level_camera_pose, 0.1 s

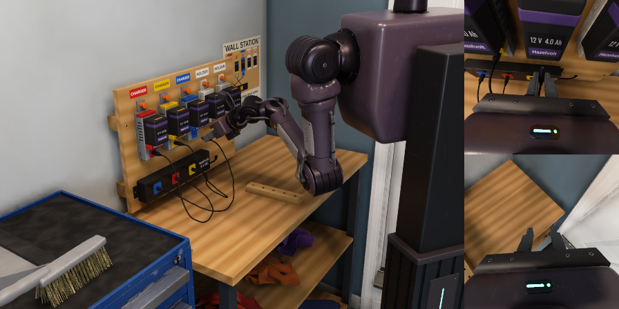R 461 500 1574, -19 76 62, 95 -1 30, 34. L -91 517 1438, -67 58 47, 58 0 82, 12. Base. Camera 719, -1 37 93, 100 3 0
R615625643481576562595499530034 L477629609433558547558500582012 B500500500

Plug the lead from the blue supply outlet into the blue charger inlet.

L477629610433557547557500582000
